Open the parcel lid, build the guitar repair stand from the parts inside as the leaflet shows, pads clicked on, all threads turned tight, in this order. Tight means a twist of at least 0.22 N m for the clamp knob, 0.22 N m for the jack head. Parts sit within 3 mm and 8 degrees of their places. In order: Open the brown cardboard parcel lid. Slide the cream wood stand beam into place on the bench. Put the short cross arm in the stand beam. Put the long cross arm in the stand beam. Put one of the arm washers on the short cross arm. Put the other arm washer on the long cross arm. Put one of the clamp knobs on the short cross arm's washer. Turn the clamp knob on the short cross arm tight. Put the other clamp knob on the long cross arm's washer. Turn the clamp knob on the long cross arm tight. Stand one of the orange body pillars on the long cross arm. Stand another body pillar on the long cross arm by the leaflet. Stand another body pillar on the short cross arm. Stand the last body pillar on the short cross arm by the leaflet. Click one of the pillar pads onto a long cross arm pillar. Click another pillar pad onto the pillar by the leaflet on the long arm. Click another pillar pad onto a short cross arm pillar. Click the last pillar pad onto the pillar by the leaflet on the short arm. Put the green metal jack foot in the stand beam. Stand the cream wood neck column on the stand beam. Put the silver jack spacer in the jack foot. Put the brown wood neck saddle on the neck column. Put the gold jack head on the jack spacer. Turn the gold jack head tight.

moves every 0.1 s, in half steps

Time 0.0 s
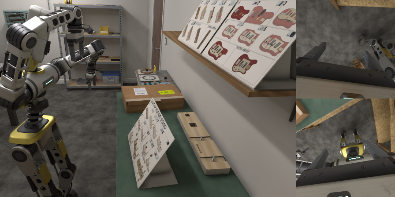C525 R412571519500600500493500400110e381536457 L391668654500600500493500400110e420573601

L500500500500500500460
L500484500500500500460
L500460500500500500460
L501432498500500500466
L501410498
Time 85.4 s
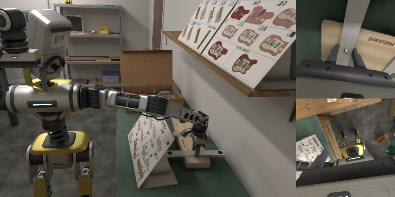C525 R402571409500600500401500487110e335536427 L570685474500600501495499600040e512599443

hold
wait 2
L500500500
L500502500498500501500
L500504500
L500506500
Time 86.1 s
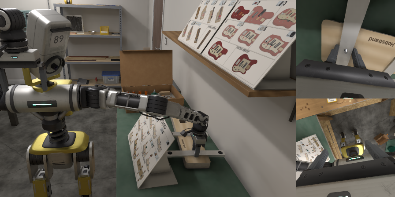C525 R401571409500600500401500487110e335536427 L570685474500600500495500600040e512599443

hold
L500508500
hold
L500498500
hold
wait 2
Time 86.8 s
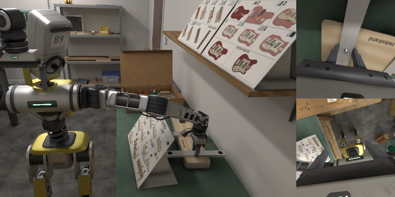C525 R402571409500600500401500487110e335536427 L570685474500600500495500600040e512599443

hold
hold
L500502500500500500510
L500502500500500500508
hold
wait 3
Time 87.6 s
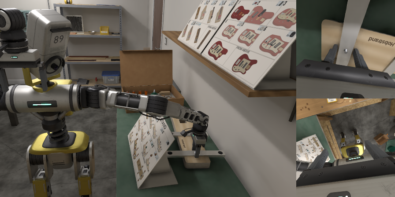C525 R402571409500600500401500487110e335536427 L570685474500600500495500600047e512599443

L499478503501500502500
L499454507500500500500
L497438529501498493500
L495434550501494486500
L495438566501494481500
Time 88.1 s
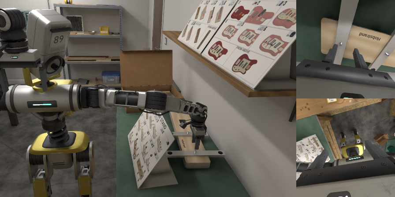C525 R402571409500600500401500487110e335536427 L570675478503600501494500600048e511592442

L495448571500494479484
L496462559502494483500
L496472543502496487500
L499486523
hold
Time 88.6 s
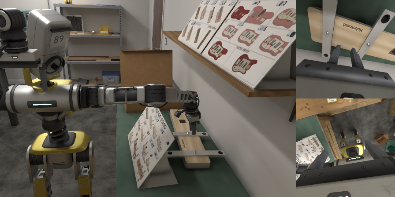C525 R402571409500600500401500487110e335536427 L568663493519598502489500599032e510586443

L500500500500500500500
hold
hold
hold
hold
B498500500
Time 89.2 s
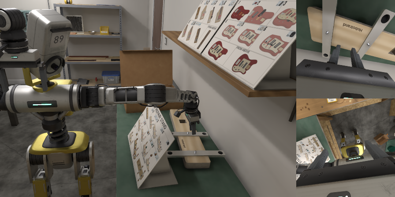C525 R402571409500600500401500487110e335536427 L568663493519598502489500599032e510586443

B494500500
L501500502 B487500500
B479500500
B472500500
B466500499
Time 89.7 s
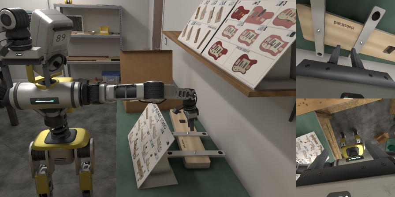C525 R400571419500600500401500487110e334536435 L567663503519598502489500599032e509586452

B460500499
B454500500
B449500500
B444500499
B440500499
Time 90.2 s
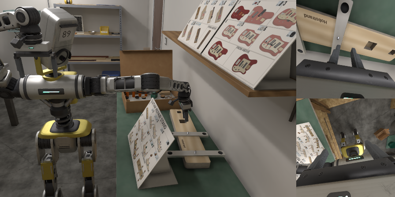C525 R397571446500600500401500487110e330536461 L563663530519598502489500599032e506586477

B436500500
B433500500
B431500499
B429500499
B428500499
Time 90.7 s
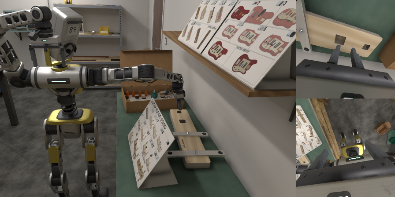C525 R392571483500600500401500488110e325536497 L559663567519598502490500599032e501586513

B428500499
B428500499
B429500500
B431500500
B434500499
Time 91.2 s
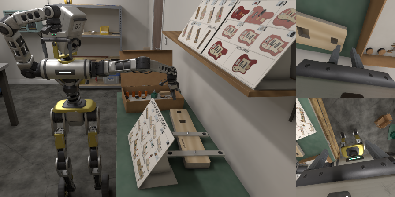C525 R387571522500600500401500488110e320536536 L554663605519598502490500599032e496586552

B437500499
B440500499
B445500500
B450500500
B455500500
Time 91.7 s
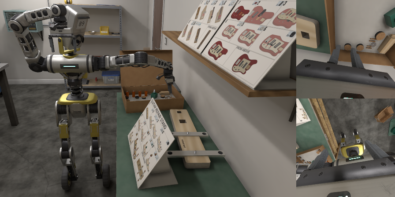C525 R383571552500600500401500488110e316536568 L550663635519598502490500600032e492586583

B461500499
B467500499
B473500500
B480500500
B487500500
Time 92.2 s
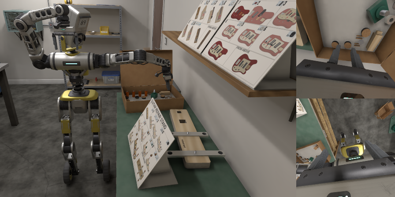C525 R381571567500600500401500488110e314536585 L548663650519598502490500600032e490586599

hold
hold
hold
hold
hold
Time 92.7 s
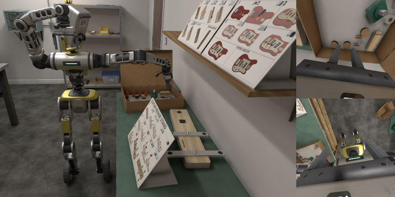C525 R381571567500600500401500488110e314536586 L548663650519598502490500600032e490586601

hold
hold
L505506520499498494500
L509512545499494487500
L514516566498492480500
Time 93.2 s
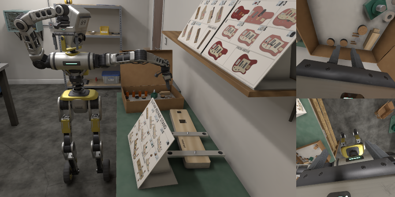C525 R381571567500600500401500488110e314536586 L549665656525597502487501599032e491586603

L516518574496492477500
L514516566497492479500
L511510549500494484500
L505506525
hold
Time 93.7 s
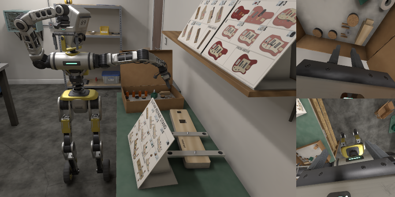C525 R381571567500600500401500488110e314536586 L552668669538593503483504598032e494588613

hold
hold
L502522499
L502546499
L500566500
L502574499
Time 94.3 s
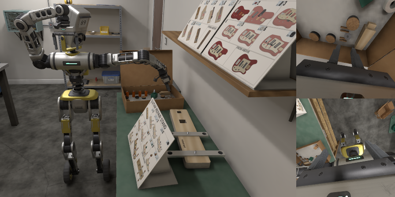C525 R381571567500600500401500488110e314536586 L552677669538593503483504598032e496590616

L502564499
L500546500
L499532498
L499524498
L500514500
